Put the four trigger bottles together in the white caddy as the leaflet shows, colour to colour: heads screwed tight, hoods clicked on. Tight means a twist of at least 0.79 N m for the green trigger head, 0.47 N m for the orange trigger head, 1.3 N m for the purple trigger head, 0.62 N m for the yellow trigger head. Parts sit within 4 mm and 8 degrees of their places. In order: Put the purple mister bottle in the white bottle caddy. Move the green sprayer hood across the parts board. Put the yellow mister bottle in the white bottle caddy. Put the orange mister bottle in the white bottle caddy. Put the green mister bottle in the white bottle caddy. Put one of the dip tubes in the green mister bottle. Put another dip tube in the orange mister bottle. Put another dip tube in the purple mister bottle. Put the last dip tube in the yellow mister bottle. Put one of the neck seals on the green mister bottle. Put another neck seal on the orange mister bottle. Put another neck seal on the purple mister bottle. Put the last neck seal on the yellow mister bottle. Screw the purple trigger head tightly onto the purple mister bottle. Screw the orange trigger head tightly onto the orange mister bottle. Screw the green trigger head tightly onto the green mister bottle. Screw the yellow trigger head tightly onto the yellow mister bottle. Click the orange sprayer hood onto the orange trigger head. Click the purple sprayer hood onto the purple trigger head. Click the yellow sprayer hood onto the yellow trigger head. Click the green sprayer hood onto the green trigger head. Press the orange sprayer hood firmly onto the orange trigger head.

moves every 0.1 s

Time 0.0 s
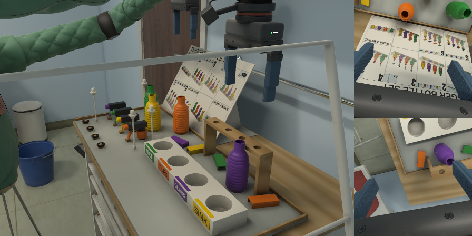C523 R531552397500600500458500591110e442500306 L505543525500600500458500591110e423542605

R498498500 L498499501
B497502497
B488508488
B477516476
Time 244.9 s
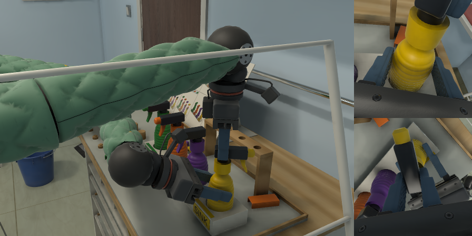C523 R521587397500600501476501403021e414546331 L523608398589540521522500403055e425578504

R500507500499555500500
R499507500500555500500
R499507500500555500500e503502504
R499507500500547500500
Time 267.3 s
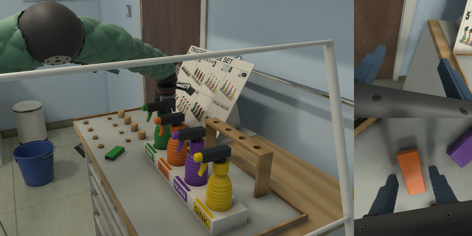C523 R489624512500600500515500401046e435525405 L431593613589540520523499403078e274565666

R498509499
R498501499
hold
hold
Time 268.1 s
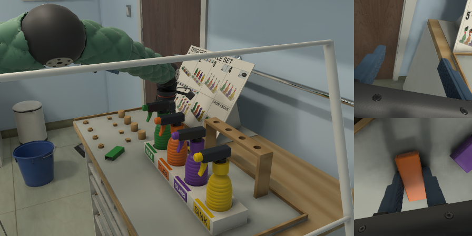C523 R489627512500600500516500401028e436525406 L431594613589540520523499403078e274564666

R499496499
R499485499
R499471499500499500500
R499457499500497500500
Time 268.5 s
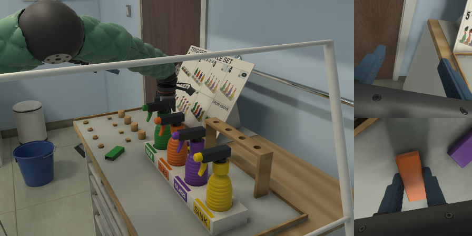C523 R489621512500600500516500401028e435523405 L431594613589540520523499403078e274564666

R498447498500496500500
R499442495500496500500
R500442491500495500500e492480496
R501448481500495500500e492482490
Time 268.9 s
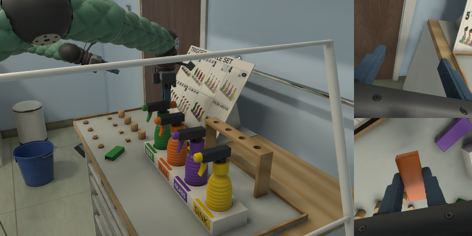C523 R489599511500600500522500403028e431513401 L431593613589540520523499403078e274564666

R502451472500494500500e491484482
R503458460500494500500
R503467453500495500500
R504475449500496501500
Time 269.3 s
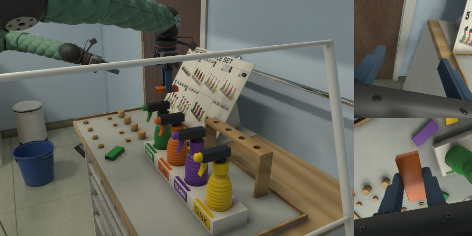C523 R490581496500600500530500405028e425506387 L431593613589540520523500403078e274565666

R504479446499495501500
R504482446499495500500e490499465
R504483445500496500500e489498465
R504488445500496500500
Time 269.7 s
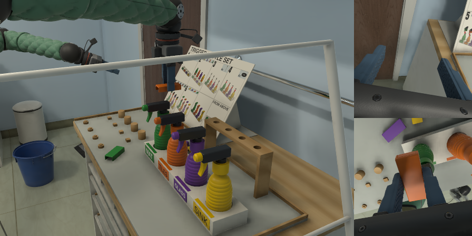C523 R492574474500600500536500407028e420504370 L431593613589540520523499403078e273564666

R504495446500495500500
R503507459499495500500
R501515478499496500500
R500513492
